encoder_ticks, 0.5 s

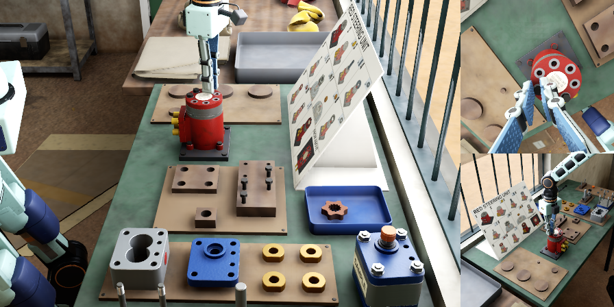R joints -20 31 -15 105 11 46 33, 504 75 968, -1 1 -100, -55 -84 0, 12. Torso joints 400. Base. Camera 314 -1095 1527, 16 83 -53, 98 -21 -2
1818,2396,1881,3240,2175,2575,2423,12,400,0,0,2048

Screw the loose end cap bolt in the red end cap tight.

1782,2398,1836,3247,2202,2571,2603,27,400,0,0,2048
